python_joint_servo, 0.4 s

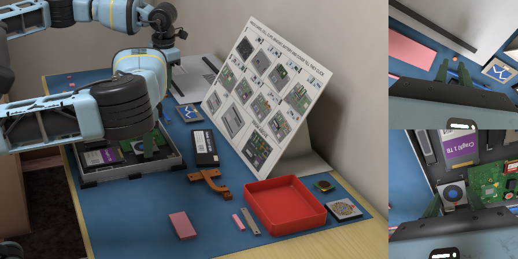R joints 135 24 -105 102 -80 78 76, 488 -72 51, 0 0 -100, -1 100 0, 59. L joints 124 34 -95 68 -87 88 50, 640 267 46, 0 1 -100, 27 -96 -1, 24. Torso joints 341. Base. Camera 229 -1154 734, 29 82 -50, 94 -33 1
right.servo_j([2.352, 0.411, -1.825, 1.783, -1.400, 1.368, 1.318])
right.gripper.move(0.059)
left.servo_j([2.173, 0.587, -1.652, 1.179, -1.516, 1.542, 0.866])
left.gripper.move(0.024)
torso.move(0.341)
base.move(0.000, 0.000, 0.000)

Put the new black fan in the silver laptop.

right.servo_j([2.317, 0.404, -1.846, 1.774, -1.428, 1.350, 1.319])
right.gripper.move(0.049)
